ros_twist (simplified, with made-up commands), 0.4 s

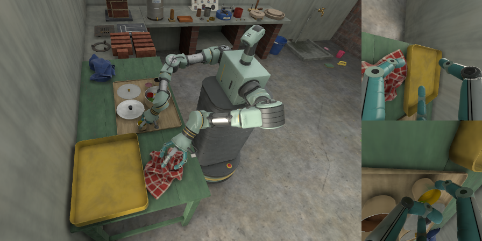R 628 10 39, 41 -15 -90, 85 -30 44, 56, tips 0 29 102, 35 19 147, -34 19 147. L 584 421 256, 64 34 -69, 48 53 70, 80, tips 0 48 147, 42 -24 147, -42 -24 147. Base. Camera 717 820 1038, -25 -60 -76, -95 28 9

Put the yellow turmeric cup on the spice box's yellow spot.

right_twist: {linear: {x: -0.033, y: -0.058, z: 0.118}, angular: {x: 0.01, y: -0.02, z: -0.36}}
right_gripper: {position: 0.041}
right_thumb: {thumb_x: 0.000, thumb_y: 0.000, thumb_z: 0.000}
right_index: {index_x: 0.000, index_y: 0.000, index_z: 0.000}
right_middle: {middle_x: 0.000, middle_y: 0.000, middle_z: 0.000}
left_twist: {linear: {x: 0.000, y: 0.000, z: 0.000}, angular: {x: 0.00, y: 0.00, z: 0.00}}
left_gripper: {position: 0.081}
left_thumb: {thumb_x: 0.000, thumb_y: 0.000, thumb_z: 0.000}
left_index: {index_x: 0.000, index_y: 0.000, index_z: 0.000}
left_middle: {middle_x: 0.000, middle_y: 0.000, middle_z: 0.000}
cmd_vel: {linear: {x: 0.000, y: 0.000}, angular: {z: 0.000}}
